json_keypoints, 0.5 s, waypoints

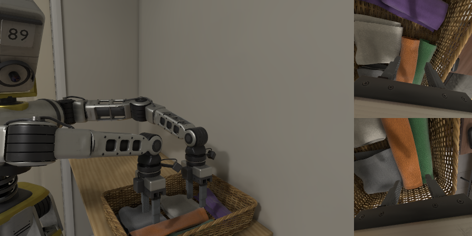R 491 51 111, 7 -7 -100, 75 -66 10, 60. L 598 177 111, 7 -7 -100, 75 -65 10, 60. Base. Camera 738 -522 532, -29 93 -21, 95 30 4
{"right": {"points": [482.4, 58.5, 230.5, 461.0, 76.8, 107.2, 520.6, 24.6, 114.8]}, "left": {"points": [589.3, 184.7, 230.6, 628.3, 150.9, 115.1, 568.3, 202.8, 107.2]}, "base": [0.0, 0.0, 0.000]}

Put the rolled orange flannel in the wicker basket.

{"right": {"points": [478.5, 60.3, 241.8, 457.2, 78.0, 118.5, 517.0, 26.1, 126.3]}, "left": {"points": [586.7, 187.8, 241.1, 625.3, 154.1, 125.5, 565.3, 206.0, 117.8]}}
